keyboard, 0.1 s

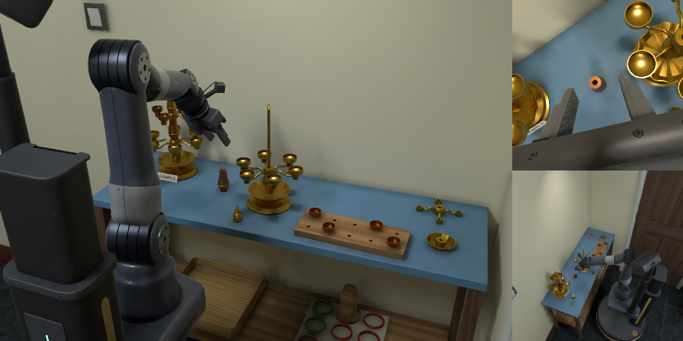R -114 588 1337, 35 84 42, 78 -1 -63, 51. Base. Camera 774, -1 46 89, 100 1 0

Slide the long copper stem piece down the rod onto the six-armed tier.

> a7 f11 s1 i1 e2 l1
